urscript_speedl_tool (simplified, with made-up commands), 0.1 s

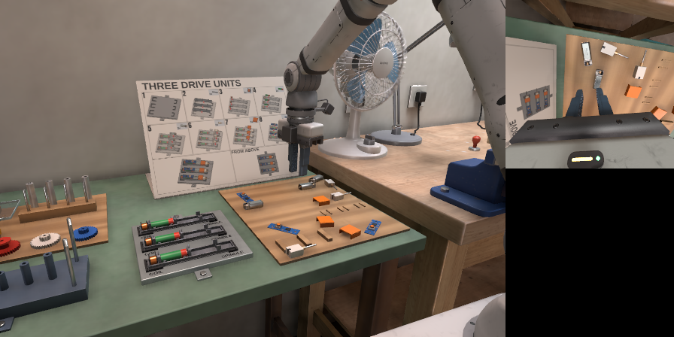R 114 276 784, 0 100 0, 61 0 -79, 25. Camera 1172, 0 33 94, 100 0 0

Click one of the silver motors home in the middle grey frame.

speedl(in_tool([0.200, 0.006, 0.003, 0.01, -0.03, -0.14]), a=5)
rq_move(198)
